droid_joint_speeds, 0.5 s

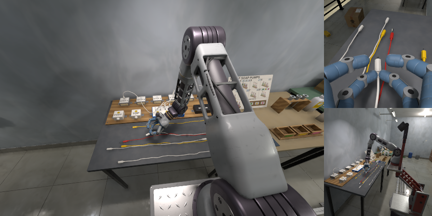R joints -3 58 112 67 61 -79, 629 221 88, -29 79 -54, 94 34 -1, 22, tips 18 -19 131, 18 19 130, -18 8 146, -18 -9 146. Torso joints 517. Base. Head -6 45. Camera 231 182 692, 71 -7 -70, -10 -100 0

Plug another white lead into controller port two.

[-0.15, -0.20, -0.39, -0.84, -0.06, 0.86, 0.82, 0.000, 0.000, 0.000, 0.000, 0.000, 0.000, 0.000, 0.000, 0.000, 0.000, 0.000, 0.000, 0.000, 0.000, 0.000, 0.000, 0.00, 0.00]
